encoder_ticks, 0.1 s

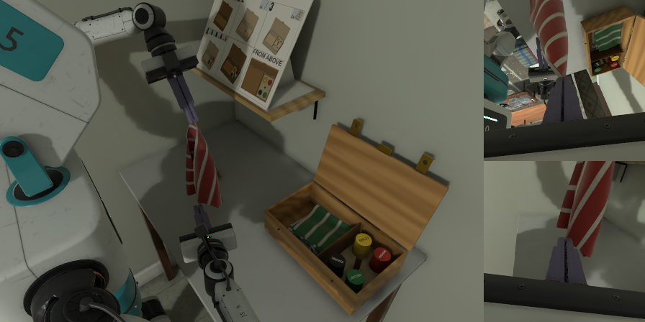R joints 63 56 -99 132 -25 -9 -95, 359 38 147, 30 93 -22, 95 -31 0, 2. L joints 137 48 -110 96 147 -76 126, 419 106 390, 0 -59 -81, 99 -14 10, 2. Torso joints 321. Base. Camera 143 -538 818, 41 65 -64, 82 -58 -5
2770,2683,921,3551,1763,1950,963,2,3606,2589,794,3142,3720,1183,3483,2,321,0,0,2048

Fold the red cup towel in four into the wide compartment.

2812,2691,893,3554,1781,1960,962,0,3607,2588,796,3146,3716,1183,3478,0,321,0,0,2048
